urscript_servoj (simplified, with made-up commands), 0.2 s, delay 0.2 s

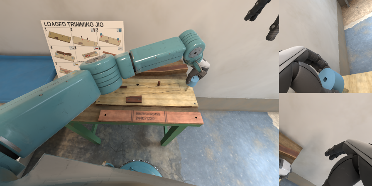R joints 124 53 -80 101 81 -91 48, 547 -262 355, 0 0 -100, 100 0 0, 96, tips 15 -12 123, 24 105 124, 6 106 125. L joints 85 -12 -72 57 57 -62 15, 561 -182 105, 0 -1 -100, -62 79 0, 43, tips 16 -16 124, 24 -73 126, 6 -74 125. Torso joints 234. Base. Camera 170 12 489, 57 10 -82, 17 -99 0
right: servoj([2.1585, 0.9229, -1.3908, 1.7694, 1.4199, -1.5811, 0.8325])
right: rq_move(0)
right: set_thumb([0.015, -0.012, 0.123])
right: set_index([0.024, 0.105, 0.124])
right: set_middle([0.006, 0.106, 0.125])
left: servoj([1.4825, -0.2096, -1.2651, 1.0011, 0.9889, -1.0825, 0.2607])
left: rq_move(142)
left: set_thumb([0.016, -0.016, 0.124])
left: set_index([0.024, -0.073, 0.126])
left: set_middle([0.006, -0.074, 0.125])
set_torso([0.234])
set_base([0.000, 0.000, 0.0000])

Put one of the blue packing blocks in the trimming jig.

right: servoj([2.1580, 0.9235, -1.3907, 1.7705, 1.4197, -1.5806, 0.8332])
left: servoj([1.4922, -0.1973, -1.3440, 0.9954, 1.0324, -1.0220, 0.2829])
left: rq_move(181)
left: set_thumb([0.016, -0.036, 0.121])
left: set_index([0.022, -0.062, 0.124])
left: set_middle([0.006, -0.065, 0.123])
set_base([0.000, 0.000, -0.0001])
